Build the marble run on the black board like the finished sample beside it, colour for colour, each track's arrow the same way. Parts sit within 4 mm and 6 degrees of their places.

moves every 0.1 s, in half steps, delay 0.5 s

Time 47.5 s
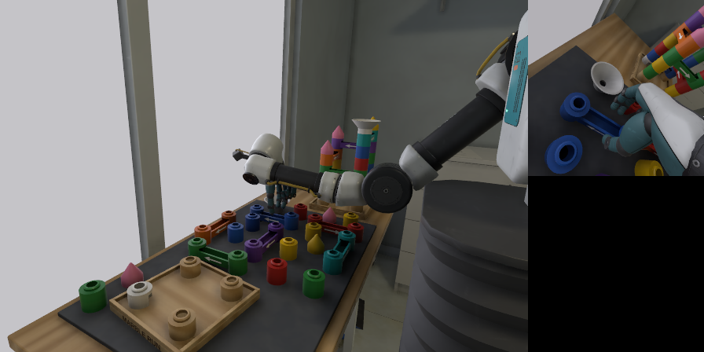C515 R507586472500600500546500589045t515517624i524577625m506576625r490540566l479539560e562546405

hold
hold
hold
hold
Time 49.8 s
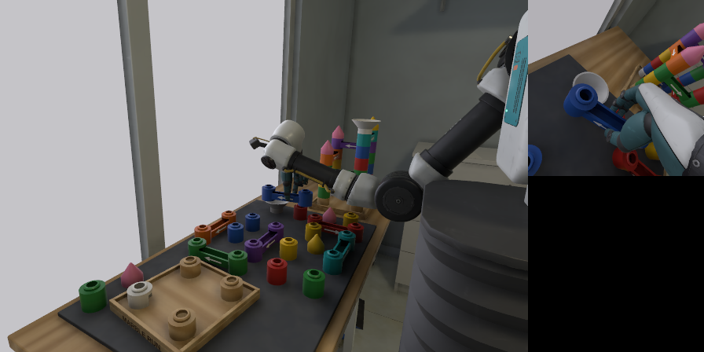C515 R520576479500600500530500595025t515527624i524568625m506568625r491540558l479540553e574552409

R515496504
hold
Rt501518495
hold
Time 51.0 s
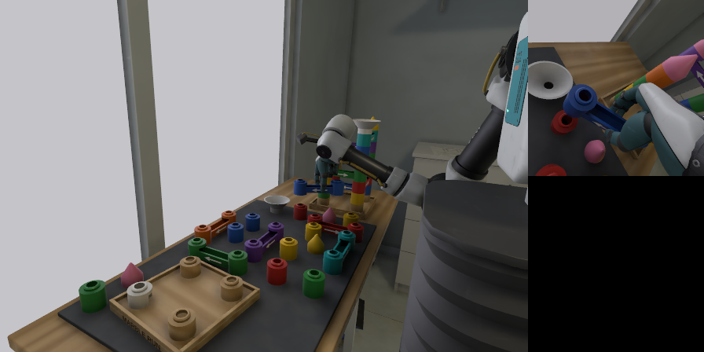C515 R543573490500600500498500600026t515527624i524568625m506568625r490543556l478542551e605557423

B504523576
B504524580
B504524582
R502496499 B503525583
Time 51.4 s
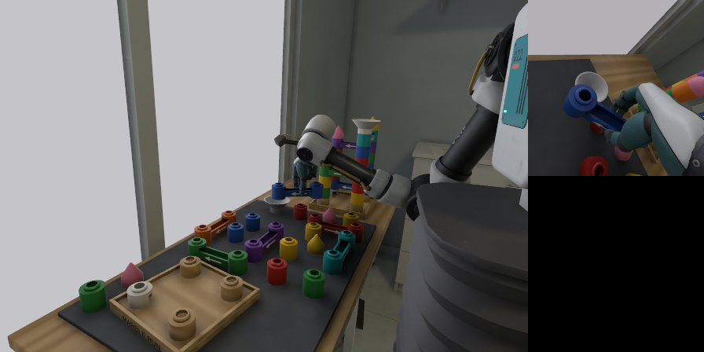C515 R523573478500600500486500599026t515527624i524568625m506568625r490543556l478542551e594557420

B504524582
B504523579
B504522574
B503520566
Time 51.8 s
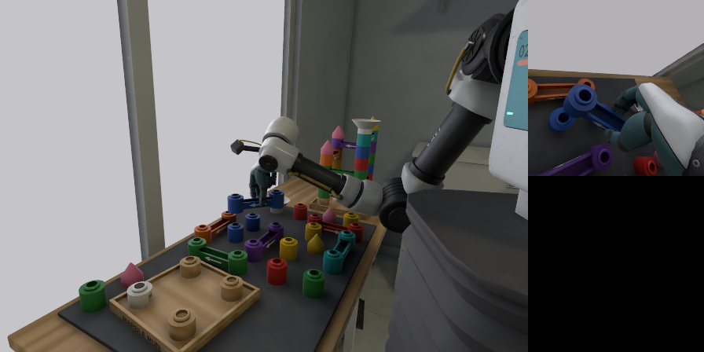C515 R491573451500600500465500594026t515527624i524568625m506568625r490543556l478542551e573557410

B503517557
B502514547
B502511537
B501507525
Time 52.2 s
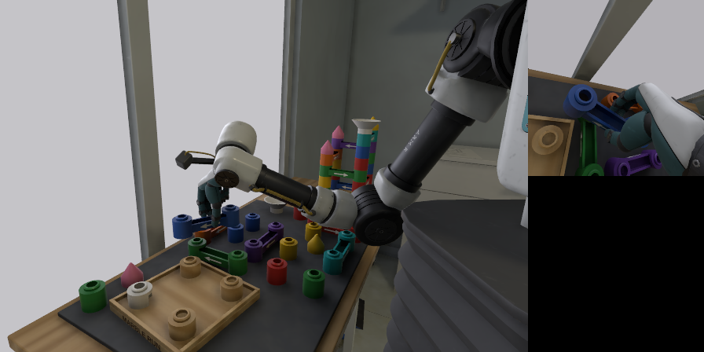C515 R464573416500600500444500583026t515527624i524568625m506568625r490543556l478542551e553557395

B501504513
hold
hold
hold
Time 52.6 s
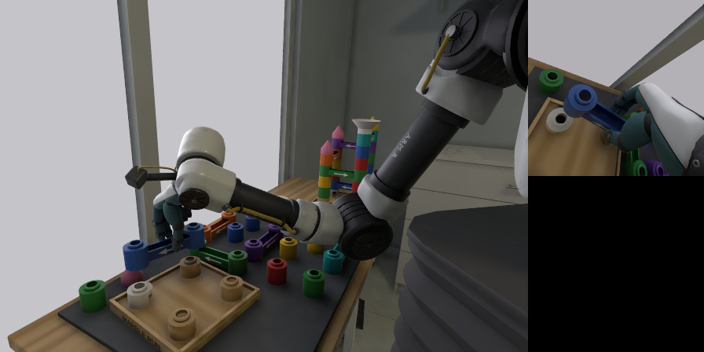C515 R451573389500600500432500573026t515527624i524568625m506568625r490543556l478542551e542557381

hold
hold
R507494510500494500500
R512492528500490500500
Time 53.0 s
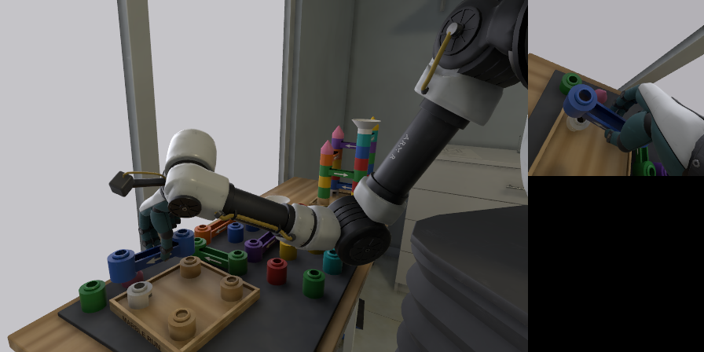C515 R448573383500600500430500571026t515527624i524568625m506568625r490543556l478542551e539557377

R518488548500484500500
R521486558500480500500
R519486550500480500500
R514490536500486500500
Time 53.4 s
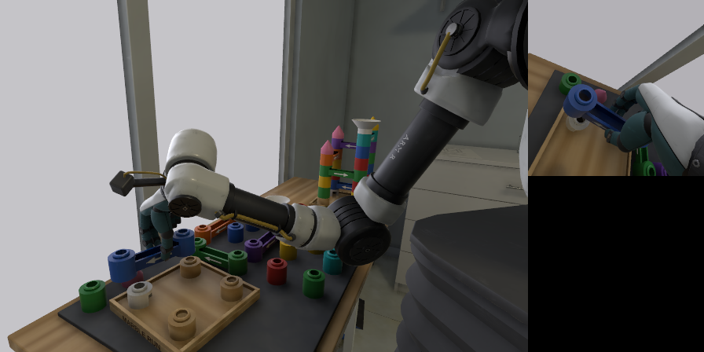C515 R448573383500600500429500571026t515527624i524568625m506568625r490543556l478542551e539557377

R508494516
hold
R501496497
hold
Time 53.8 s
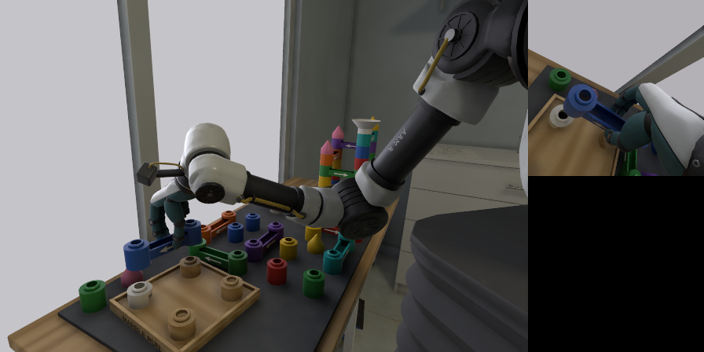C515 R451572393500600500422500562026t515527624i524568625m506568625r490543556l478542551e543553392

hold
R497510481499498503500
R493522461
R494532451
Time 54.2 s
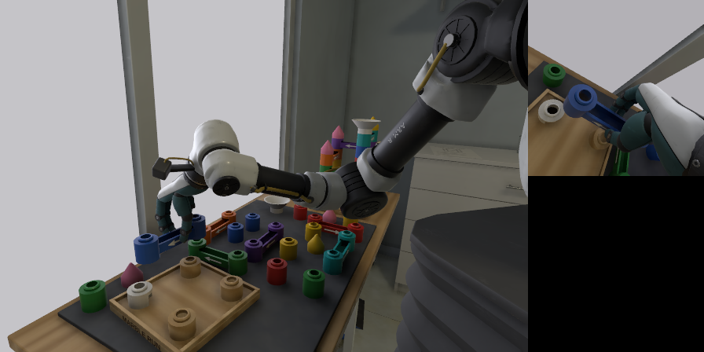C515 R453571396500600500419500559026t515527624i524568625m506568625r490543556l478542551e547548404

R496532462
R497528478499500503500
R500522493
R502514499
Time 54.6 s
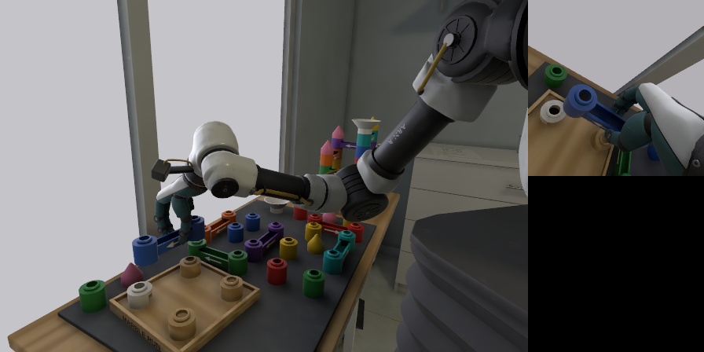C515 R452573394499600499419500558026t515527624i524568625m506568625r490543556l478542551e547549402

R503512501
R502508499
R502506499
hold
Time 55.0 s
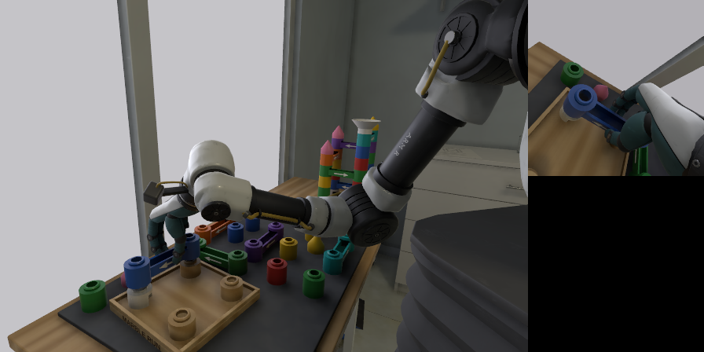C515 R451579388498600499419499558026t515527624i524568625m506568625r490543556l478542551e547556390

hold
hold
Rt501509498i500495499m500495499
Rt500499500i500499500m500499500
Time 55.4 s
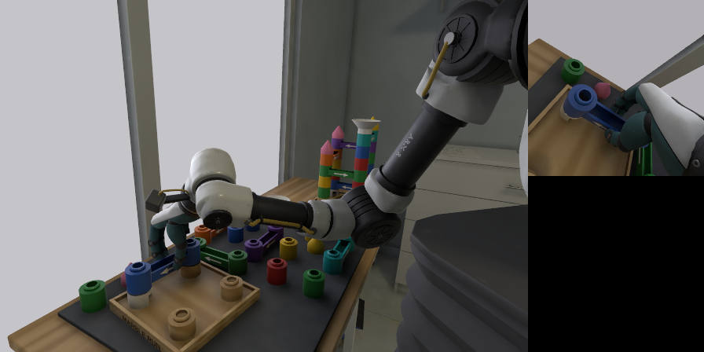C515 R451582388498600499419499558026t515527624i524568625m506568625r490543556l478542551e549556389

Rt500498500i500502500m500502500
Rt500496500i500504500m500504500
Rt500490500i500511500m500511500r500499502l500499501
Rt500486500i500513500m500513500r500497503l501497503
Rt500489500r500498506l501498505
Rt500495500
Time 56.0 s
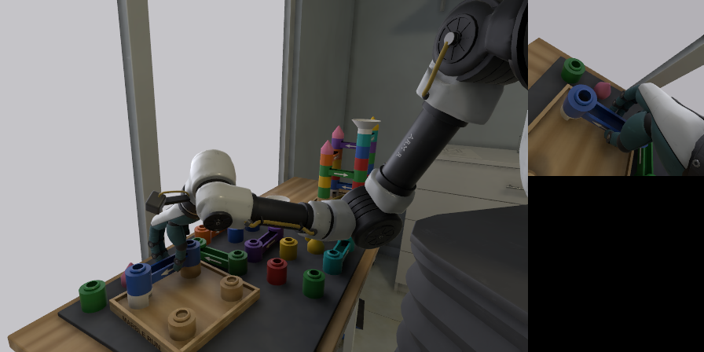C515 R451582388498600499419499558028t515525624i524568625m506568625r490543556l478542551e549556389

Ri500501500m500501500r500500503l500500502
Rr500500502l500500502
Rr500500502
Rr500500502
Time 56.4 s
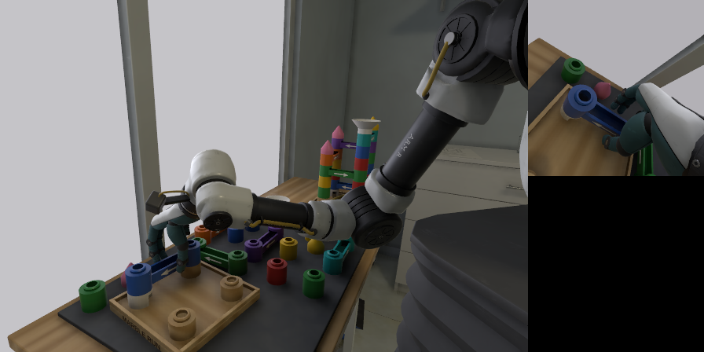C515 R451582388498600499419499558051t515514624i524580625m506580625r490541558l478540553e549556389

Rr500500502l500500502
Rr500500502
R501486497
R501468497l501500501
R498448497
R494432494
R472434487501506497500
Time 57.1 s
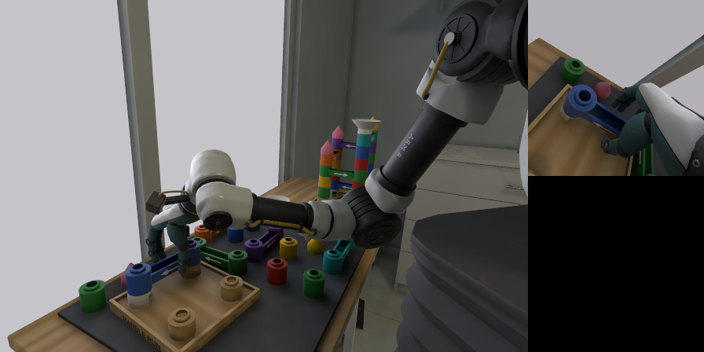C515 R451582388498600499419499558056t515511624i524582625m506583625r490540565l478539558e549556389

R437450477501514497500
R406478464501520497500
R394500455502522499500
R395522454502520499500
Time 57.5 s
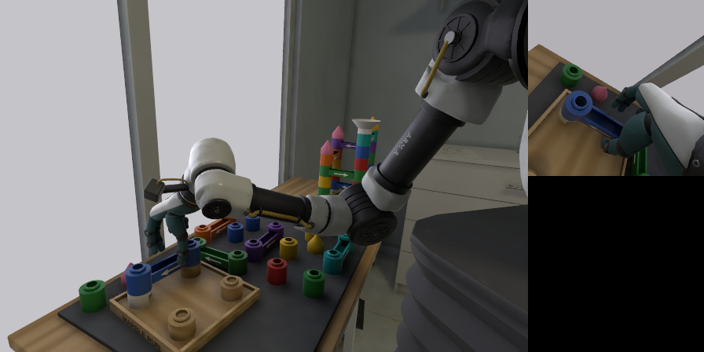C515 R451576388498600499419499558056t515511624i524582625m506582625r490540566l479539559e547555390

R408538458502518499500
R431546469500514500500
R457540478501510502500
R478526488
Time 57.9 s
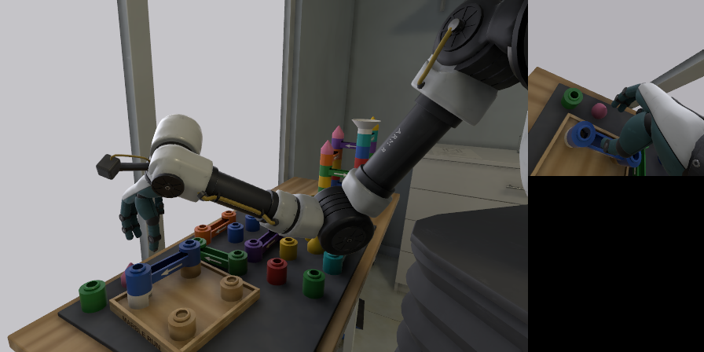C515 R438568383499600499425500566056t515511624i524582625m506582625r490540566l479539559e532554379

R491510494501502502500
hold
hold
hold
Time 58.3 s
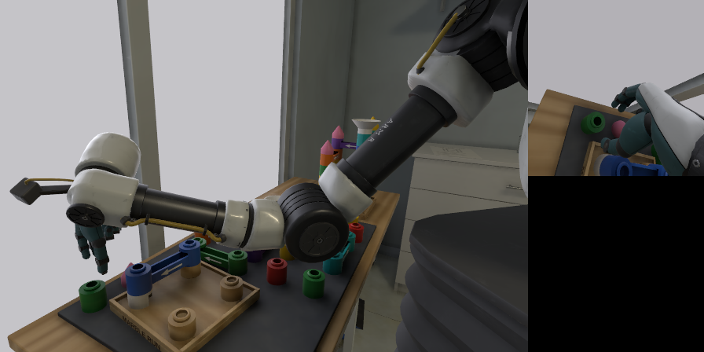C515 R420576376501600499433501574056t515511624i524582625m506582625r490540566l479539559e516547361

R503514501
R503534501
R503546501
R502542499
R503532498
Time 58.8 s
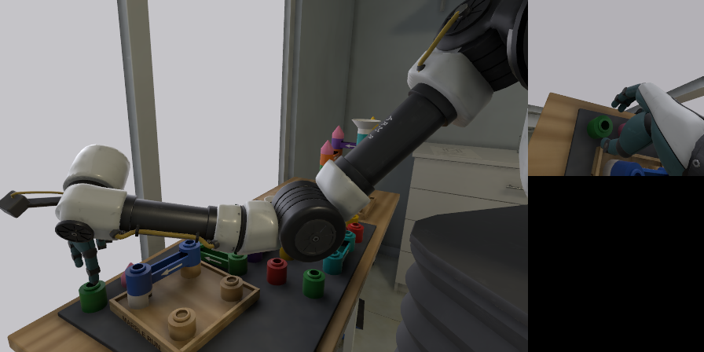C515 R418578375500600500434500575056t515511624i524582625m506582625r490540566l479539559e514545358

R503522498
R503512498
R502508499
hold
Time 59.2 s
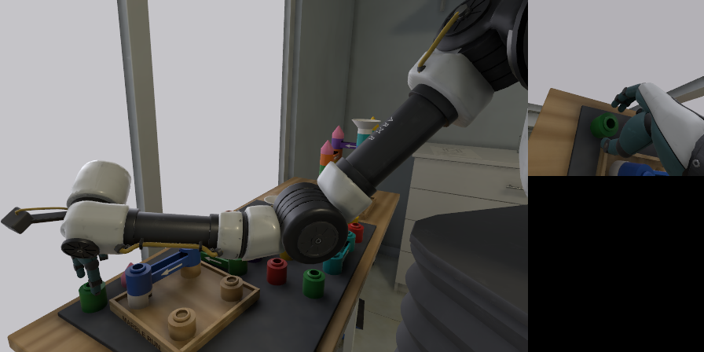C515 R418585375500600500434500575056t515511624i524582625m506582625r490540566l479539559e515546358

hold
hold
hold
hold
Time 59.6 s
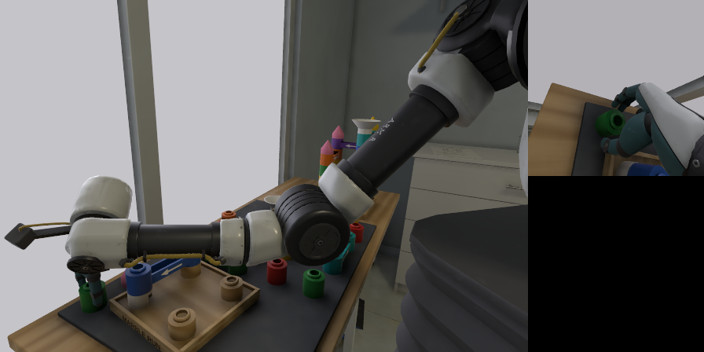C515 R418590375500600500434500575056t515511624i524582625m506582625r490540566l479539559e516546358

hold
R503494501
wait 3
Rt500506500i500494500m500494500
Rt500502500i500498500m500497500
Rt500509499i499496499m500496499r500500499l500500499
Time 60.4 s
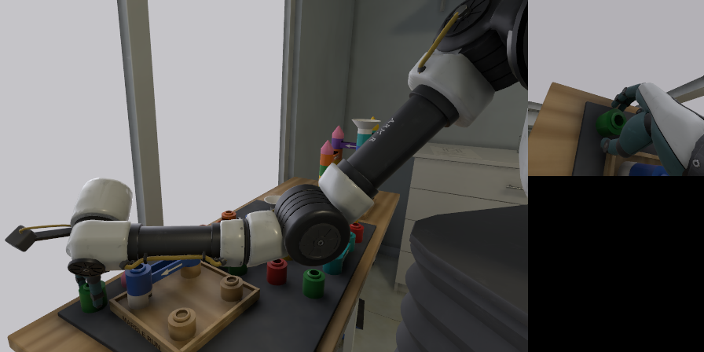C515 R418591375500600500434500575056t515511624i524582625m506582625r490540566l479539559e516546358

Rt500504500i500495500m500495500r500500501l500500501
Rt500504500l500500501
Rt500503500i500496500m500496500r500500501l500500501
Rt500503500i500495500m500495500
Rt500503500
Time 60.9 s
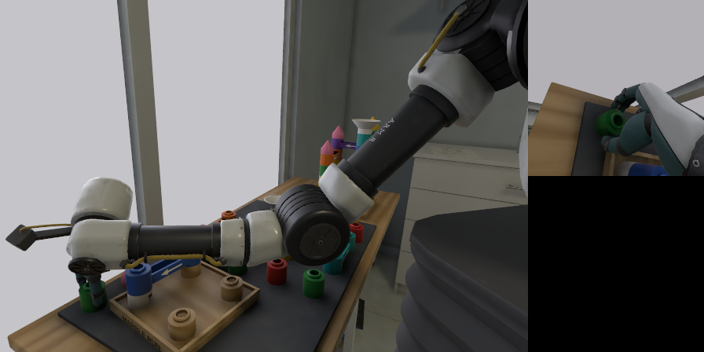C515 R418591375500600500434500575049t515515624i524579625m506579625r490540566l479539559e516546358

Rt500507499m500497499r500500499l500500499
Rt501519496i499493498m500493497r500500497l501500497
R502494499t502528492i498489497m499489495
R502478499t502524494m499489497r500500497l501500497
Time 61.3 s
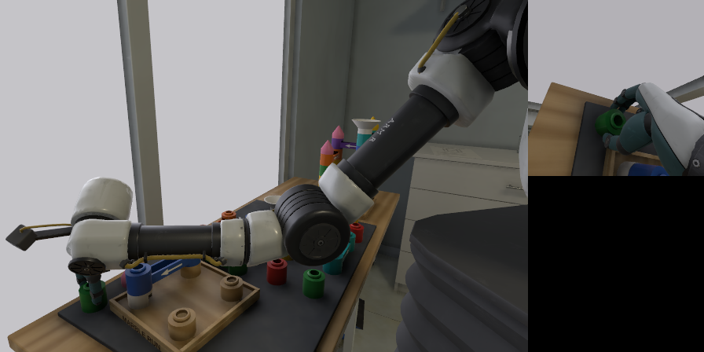C515 R418591375500600500434500575039t515520624i524574625m506574625r490540567l479539560e516546358

R503460498i499488498m500488497r500500497l501500497
R507434493500496500500t502521495i499489498r500500497
R516418487500490500500t502520495i499490498m500489497r500500497l500500498
R528410477500478500500t502518496i499491498m500491497r500500497l500500498
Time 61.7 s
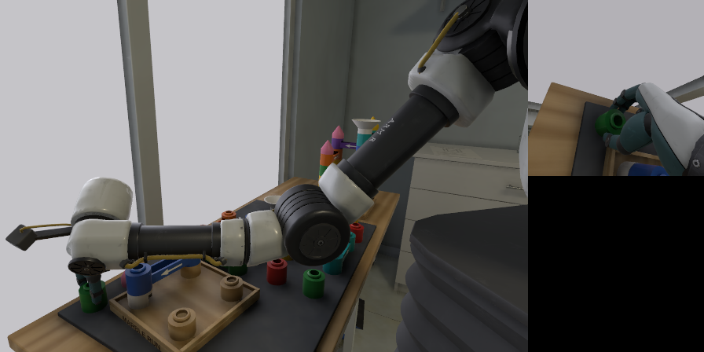C515 R418590375500600500434500575036t515521624i524572625m506573625r490540565l479539558e516546358

R543416467500466500500t502516497i499492499m500492498l500500498
R560432460500458500500t501514497i499493498r500501497l500501498
R572446457500454500500t501513497m500493498
R582466460500452500500i499494498l500501499
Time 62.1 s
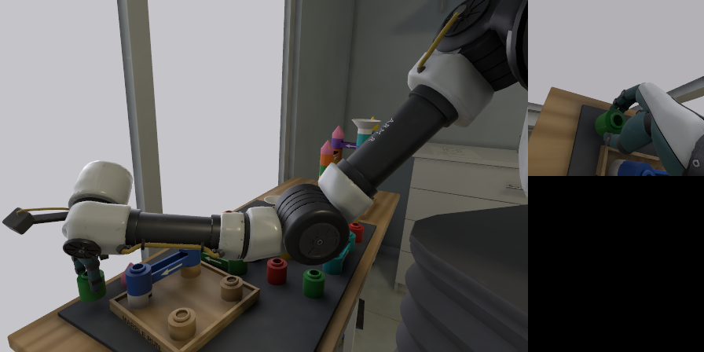C515 R419582374500600500433500574035t515522624i524571625m506572625r490540561l480539555e516546358

R587480462500450500500t501513498r499501499l500501499
R592496465499450498500t501515497i499493499
R593506467499452498500t501517497m499492498r499501499l500501499
R592514473499454498500r500501499
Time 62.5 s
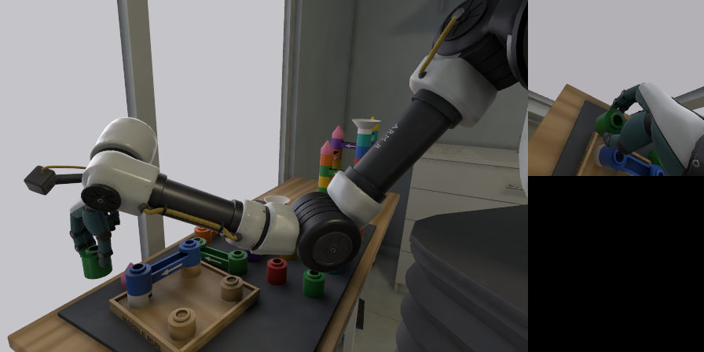C515 R428567368500600500417500556036t515521624i524572625m506572625r491541558l479540552e521550360

R584518475500458500500
R567518482500468500500t501515497r500501499
R546514486499480498500t501513497
R522506493499490498500i500493499m501493498
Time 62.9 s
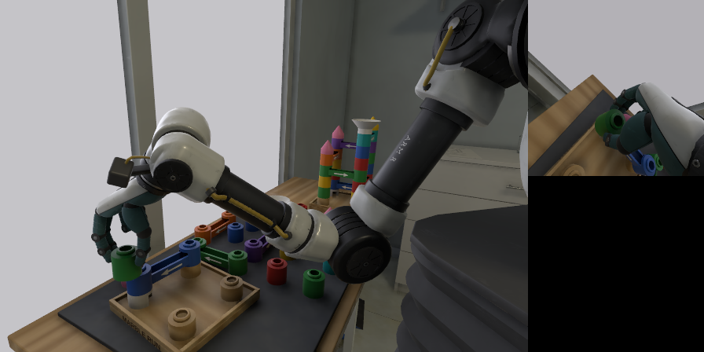C515 R445564361500600500403500526036t515521624i523572625m506572625r490542557l478541551e534557364

Rt500512498
R501498497i500494499
Rm500494498
Rt501512498i499495499
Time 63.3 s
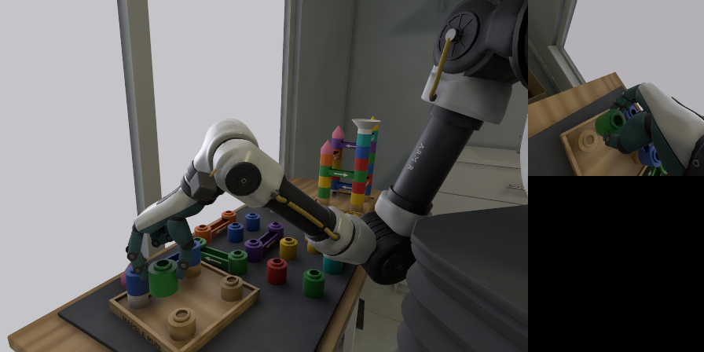C515 R460568357499600500400499501036t515522624i523572625m506572625r490542556l478541551e549562370

Rt501511498
hold
R501498497
Rm500495499
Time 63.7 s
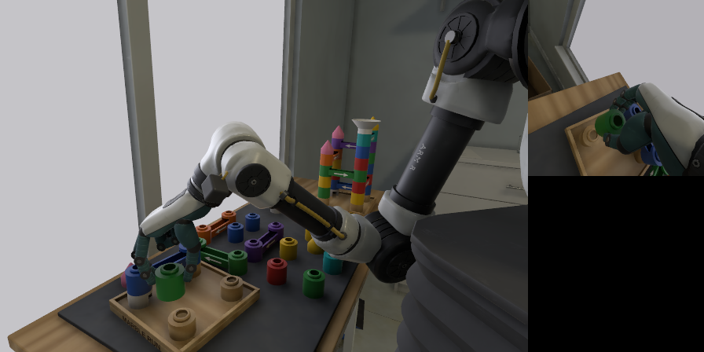C515 R461569356500600500400500498036t515521624i524571625m507572625r490543556l478541551e552562372

hold
R502498499
hold
hold
R509510499
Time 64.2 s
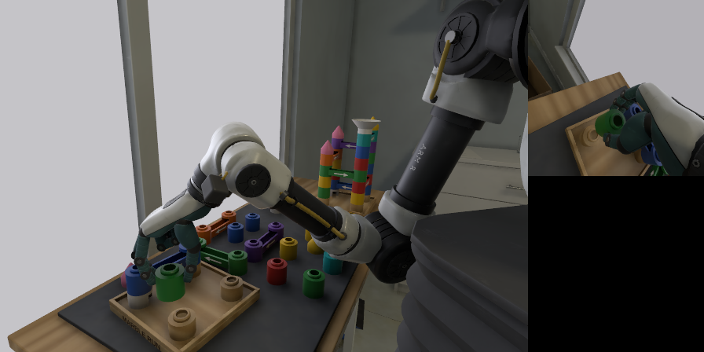C515 R461569356500600500400500498036t515521625i524572625m507572625r490543556l478541551e552562371

R518522498499500498500
R522532500
R516532499
R512530499
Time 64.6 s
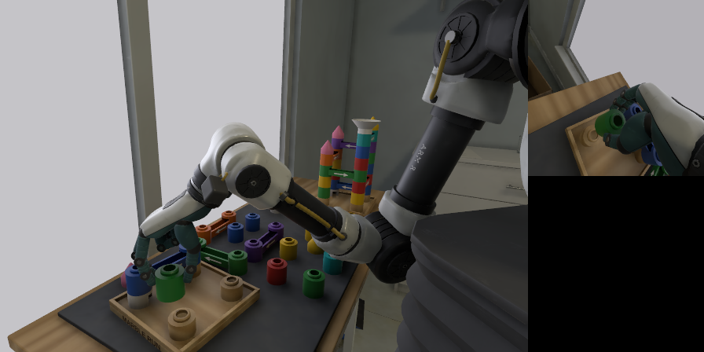C515 R461569356500600500400500498036t515521625i524572625m507573626r490543556l478541551e552562372

R505522497
R502514499502500499500
R499510498
R500508500
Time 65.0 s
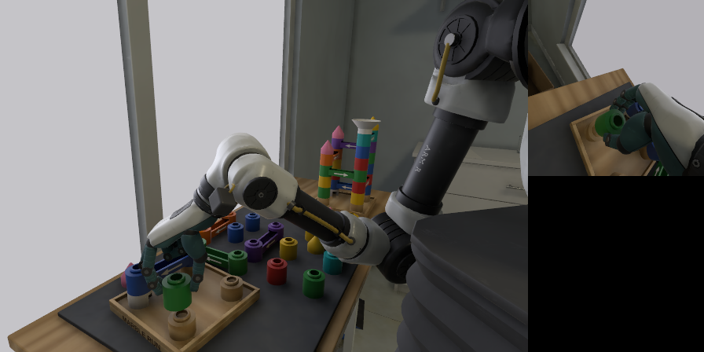C515 R464574356501600499400501498036t515521625i524572625m507573626r490543556l478541551e556563372

R501506497
R502504499t502511498i499496499
hold
hold
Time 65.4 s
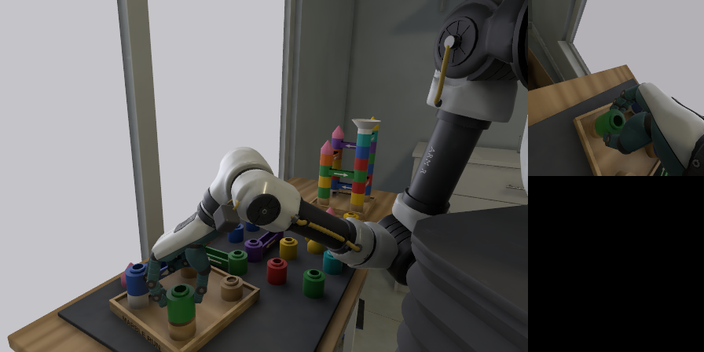C515 R465579356501600500400501498036t515521624i524572625m507573626r490543556l478541551e559563372

hold
Rt501509498
Rt500503500i500498500m500498500
Rt500499500i500501500m500501500
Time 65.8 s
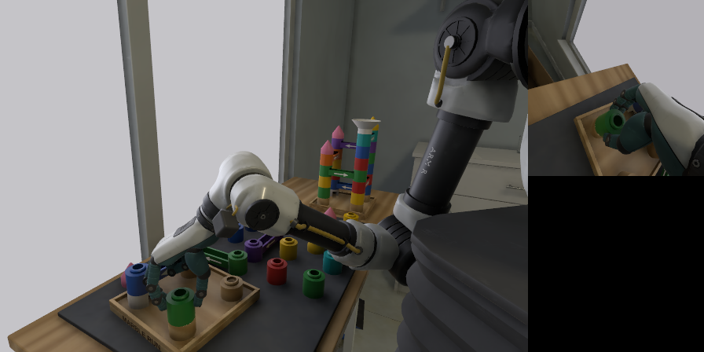C515 R465580356501600500400501498036t515521624i524572625m507573625r490543556l478541551e560564372

Rt500497500i500504500m500504500
Rt500495500i500506500m500506500
Rt500491500i500510500m500510500r500500503l500500503
Rt499493500i500507500m500507500r500499503l500499503
Rr500498507l501498506
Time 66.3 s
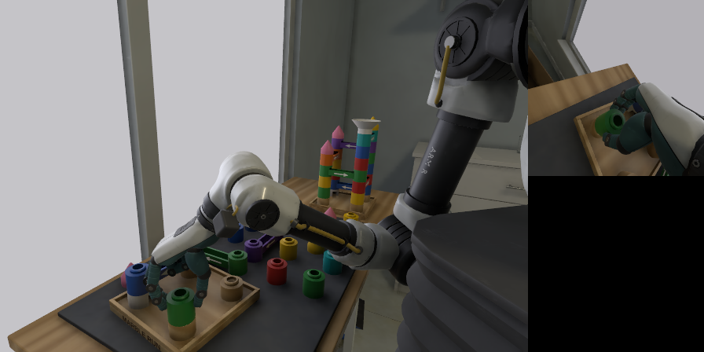C515 R465580357501600500400501498037t516520624i524572625m507572626r490543556l478541551e560564372

Rr500499503l500499503
hold
Rr500500502l500500502
Rr500500503
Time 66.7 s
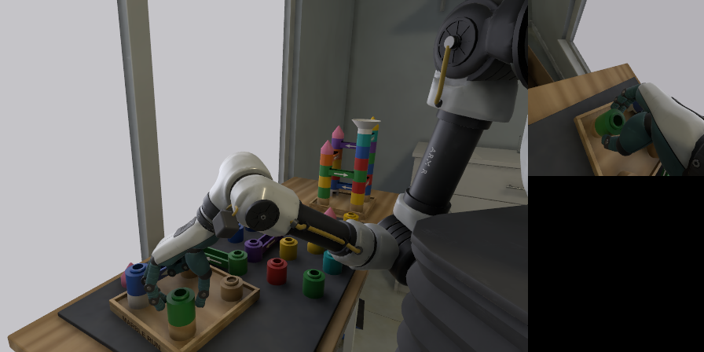C515 R465580357501600500400501498049t516515625i524579625m507579626r490543556l478541551e560564372

Rr500500502
Rr500500502l501500502
R501494497
R501478497
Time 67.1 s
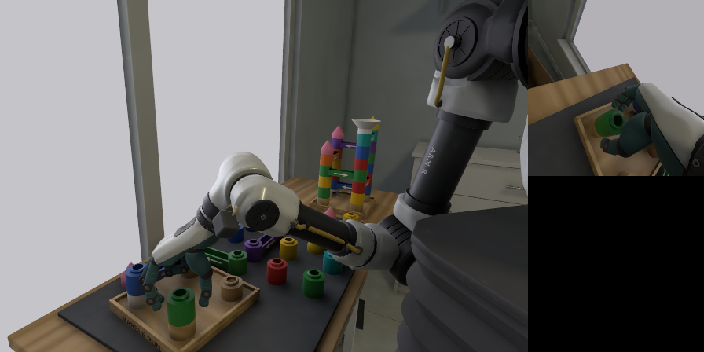C515 R465580357501600500400501498057t515511625i524582625m507583626r490541561l478540556e560564372

R500460500r500499501
R493446507
R479444519500498500500
R454456543500494500500
R430472565501492502500
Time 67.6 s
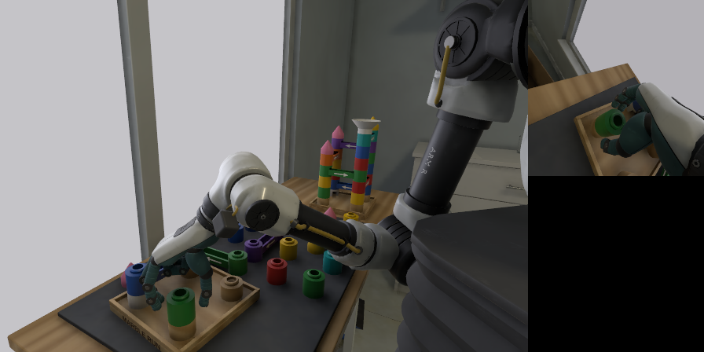C515 R465580356501600500400501498057t515511625i524582625m507583626r490541565l479539559e560564372

R417490581501490502500
R414500583498490501500
R416512584498488501500
R418522583499488503500
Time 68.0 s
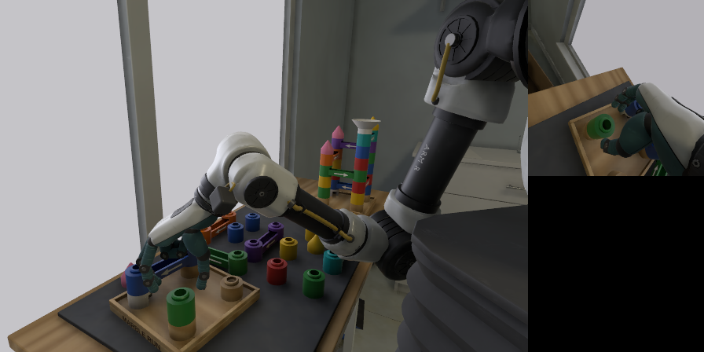C515 R463572358501600500400501497057t515511625i524582625m507583626r490540566l479540559e554562376

R425532578502488503500
R434536570501490502500
R452532554501492502500
R470524534499494503500
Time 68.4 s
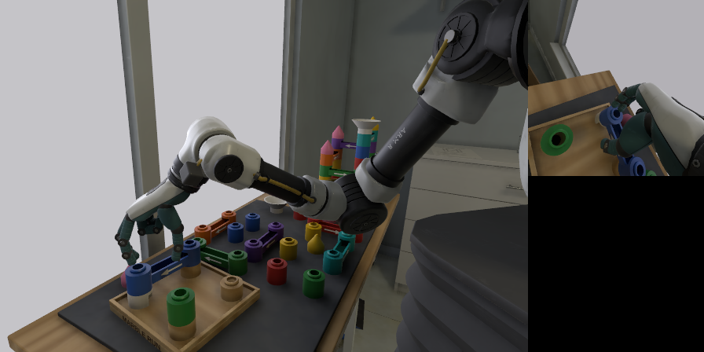C515 R448569373501600500400501491057t515511625i524582625m507583626r490540566l479540559e543550397

R488512515
R498504504
hold
hold
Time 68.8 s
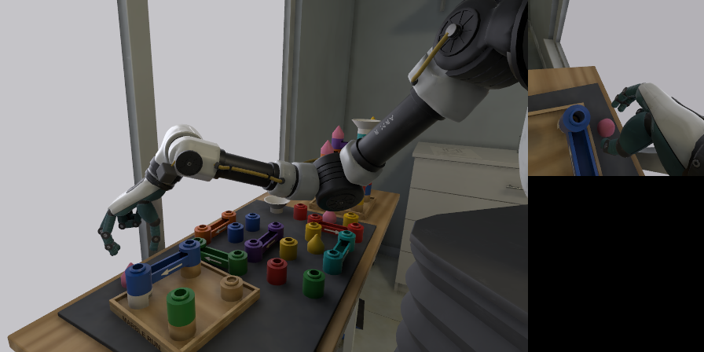C515 R433575389501600500401501483057t515511625i524583625m507583626r490540566l479540559e534543402

R503518498
R503540498
R503556498
R502552499
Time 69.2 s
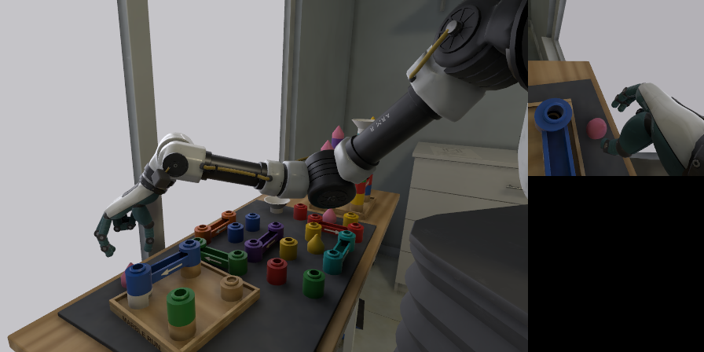C515 R428578394500600499402500481057t515511625i524583625m507583626r490540566l479540559e531541402

R502544499
R502534499
R503524498
R503516498
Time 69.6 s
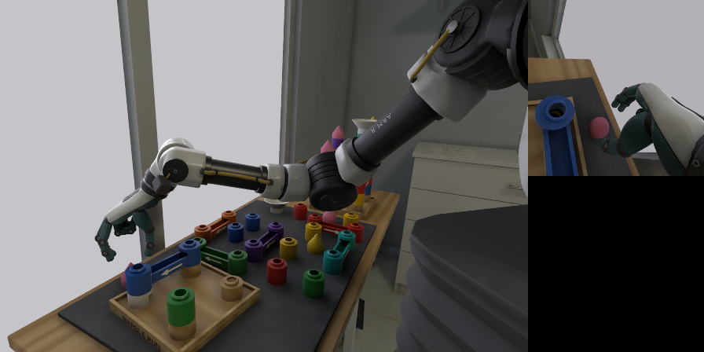C515 R428582394500600500402500481057t515511625i524583625m507583626r490540566l479540559e532543400

hold
hold
hold
hold
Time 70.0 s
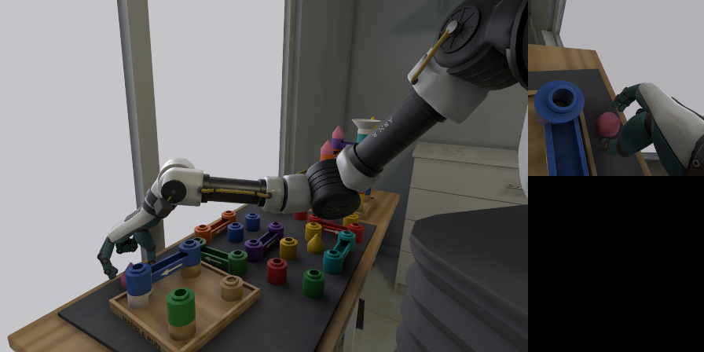C515 R428592394500600500402500481057t515511625i524582625m507583626r490540566l479540559e532545397

R502496499
Rt500512500i500488500m500488500
hold
Rt500511500i500493500m500493500
Rt500506499i500498500m499497499
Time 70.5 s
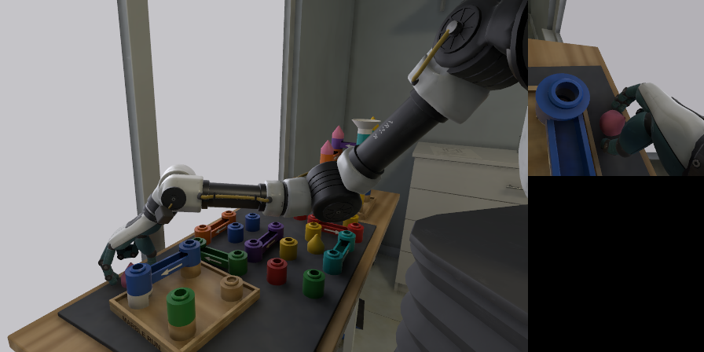C515 R429595394500600500402500481057t515511625i524582625m507583626r490540566l479540559e532546396

Rt501517496i499493498m499493497r500500497l500500498
Rt502526492i499487497m499487495
R502488499t502523493m500488496r500500497l501500497
R502472499t502524494i499486497m500486496r500500497
R505458497t502523494m500487496l501501498
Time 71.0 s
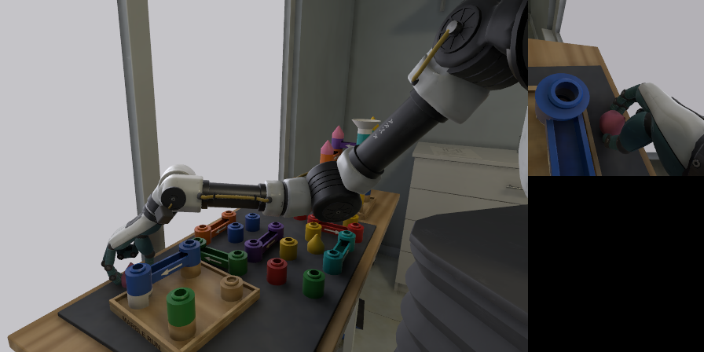C515 R428595394500600500402500481039t515519625i524574626m507574626r490540566l479540559e532546396

R510452493500502500500t501522495i498488498r500500497l500500498
R526462485500506500500t501520495i498489498m500489497r500500497l500500498
R546480475500510500500t501519496i498490498m500490498l500500498
R555496471502512499500t501517496i499491498m500491498r500501497l500501498
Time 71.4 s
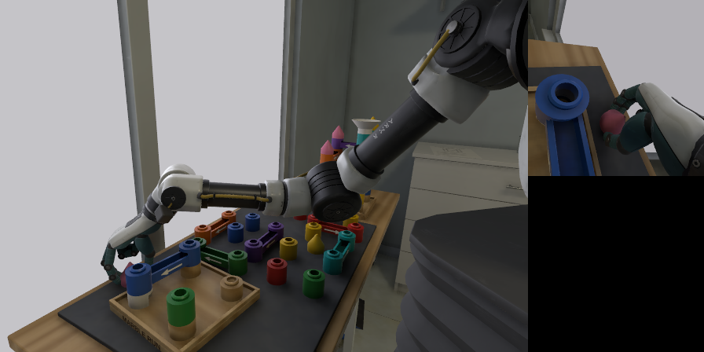C515 R428594394500600500402500481036t515522624i524573625m506573625r490540563l479540557e532546396

R547502474500510500500t501516497m500492498l500501498
R531500482500506500500t501515497i499492499l500501498
Rt503514497i499493498r499501499
Rt506513498l500501499
